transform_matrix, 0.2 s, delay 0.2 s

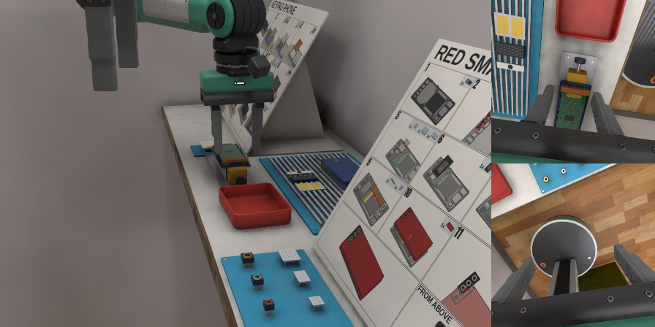R 367 -146 256, 0 0 -100, 0 -100 0, 110. L 485 196 68, 1 1 -100, -98 -19 -1, 52. Camera 482 -724 356, 2 94 -33, 100 -2 0
right matrix: 1.000 0.000 -0.002 0.367 0.000 -1.000 -0.001 -0.146 -0.002 0.001 -1.000 0.256; gripper: 0.110
left matrix: 0.191 -0.982 0.007 0.485 -0.982 -0.191 0.005 0.196 -0.004 -0.008 -1.000 0.068; gripper: 0.052

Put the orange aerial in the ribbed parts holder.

right matrix: 1.000 0.000 -0.003 0.368 0.000 -1.000 -0.002 -0.146 -0.003 0.002 -1.000 0.256
left matrix: 0.191 -0.982 0.003 0.481 -0.982 -0.191 0.005 0.198 -0.004 -0.004 -1.000 0.059
